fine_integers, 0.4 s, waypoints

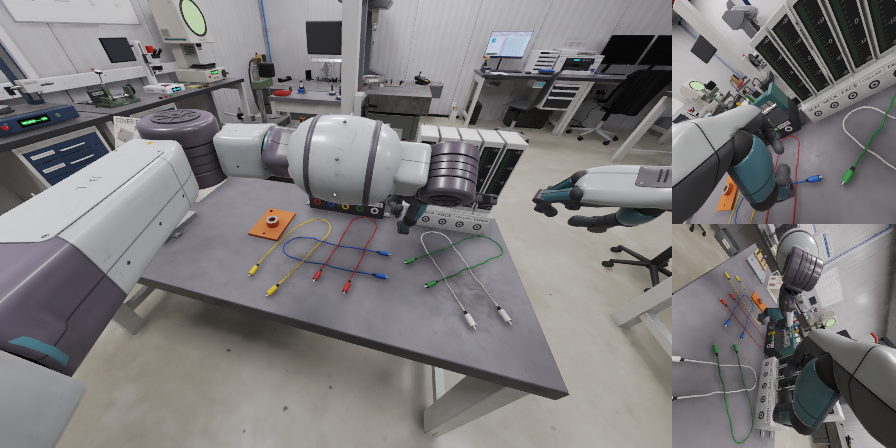R 656 -304 262, 53 1 -85, 26 95 17, 9, tips 24 37 133, 26 79 135, 8 54 93. L 699 -13 149, 5 18 -98, -96 -28 -9, 9, tips 24 -38 133, 26 -79 135, 8 -55 93. Base. Camera 218 22 533, 73 20 -65, 26 -96 0
65560,-30414,26228,4028,25624,1330,912,2429,3708,13319,2635,7907,13517,849,5415,9331,69919,-1336,14913,-23805,17741,1054,895,2428,-3765,13296,2634,-7936,13523,833,-5466,9302,0,0,0

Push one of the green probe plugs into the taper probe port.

65494,-30413,26319,4017,25601,1379,934,2432,3724,13378,2651,7882,13569,832,5392,9287,69937,-7450,5222,-25489,15928,1821,906,2446,-3796,13221,2658,-7915,13525,832,-5468,9313,-1,-3,1
